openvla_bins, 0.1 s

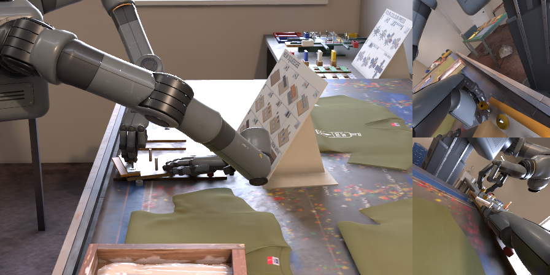R -25 136 1746, -26 84 47, -79 -47 41, 28, tips 58 103 74, 33 143 96, 6 153 101, -22 144 97. L -186 43 1729, -1 96 28, 22 -27 94, 16, tips 17 -32 123, 25 -64 125, 6 -64 124, -13 -42 56. Base. Camera 657, 0 -95 -32

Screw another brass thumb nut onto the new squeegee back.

128 128 128 128 128 128 73 128 128 128 128 128 128 128 128 128 128 128 128 128 131 129 128 128 128 2 129 122 125 128 131 126 128 131 126 128 127 128 128 128 128
